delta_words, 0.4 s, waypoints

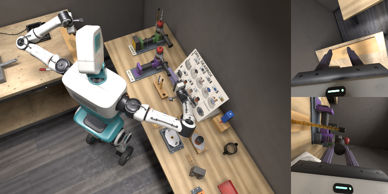R 222 1339 851, -40 0 92, -1 -100 -1, 41. L -447 1257 1127, -2 90 44, 21 43 -88, 62. Base. Camera 1506, 4 90 43, 100 -4 0

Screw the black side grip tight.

R up 2 near 1 tipaway 1 open 20 L right 0
